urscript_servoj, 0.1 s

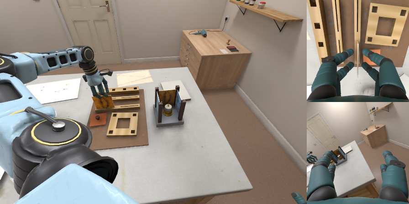R joints -27 25 16 141 79 -46 73, 424 -168 246, 72 68 -16, 57 -70 -43, 112, tips 19 -66 131, 19 66 131, -19 66 131, -19 -66 131. L joints 61 105 -79 82 107 -71 25, 318 633 138, 11 -9 -99, -63 -78 0, 18, tips 19 18 131, 19 -17 131, -19 -17 132, -19 17 131. Torso joints 789. Base. Head 45 45. Camera 109 59 623, 51 50 -70, 70 -71 0
servoj([-0.4796, 0.4307, 0.2762, 2.4656, 1.3872, -0.8071, 1.2730]) # right
rq_move(0) # right
set_thumb([0.019, -0.066, 0.131]) # right
set_index([0.019, 0.066, 0.131]) # right
set_middle([-0.019, 0.066, 0.131]) # right
set_ring([-0.019, -0.066, 0.131]) # right
servoj([1.0715, 1.8298, -1.3767, 1.4295, 1.8694, -1.2418, 0.4405]) # left
rq_move(213) # left
set_thumb([0.019, 0.018, 0.131]) # left
set_index([0.019, -0.017, 0.131]) # left
set_middle([-0.019, -0.017, 0.132]) # left
set_ring([-0.019, 0.017, 0.131]) # left
set_torso([0.789])
set_base([0.000, 0.000, 0.0000])
set_head([0.7803, 0.7789])

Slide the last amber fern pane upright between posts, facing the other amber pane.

servoj([1.0495, 1.8070, -1.4263, 1.4156, 1.8832, -1.1732, 0.4282]) # left
rq_move(240) # left
set_thumb([0.019, 0.012, 0.131]) # left
set_index([0.019, -0.011, 0.131]) # left
set_middle([-0.019, -0.011, 0.132]) # left
set_ring([-0.019, 0.011, 0.131]) # left
set_base([0.000, 0.000, -0.0003])
set_head([0.7792, 0.7787])
